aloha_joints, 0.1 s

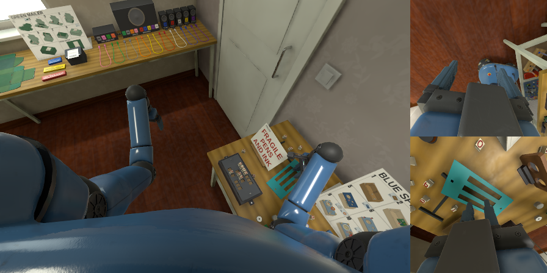R joints 26 3 110 0 -113 65, 407 -371 847, 0 1 -100, -100 0 0, 26. L joints 19 21 94 0 -114 -19, 521 368 887, 0 0 -100, 0 -100 0, 94. Torso joints 676. Base. Camera 96 11 1586, 50 9 -86, 17 -98 0
[0.333, 0.358, 1.635, 0.000, -1.993, -0.333, 1.00, 0.446, 0.054, 1.919, 0.005, -1.979, 1.131, 0.28, 0.676, 0.000, 0.000, 0.000]

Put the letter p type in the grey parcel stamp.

[0.333, 0.358, 1.634, 0.000, -1.993, -0.333, 1.00, 0.466, 0.200, 1.716, -0.004, -1.918, 0.863, 0.28, 0.676, 0.000, 0.000, 0.000]
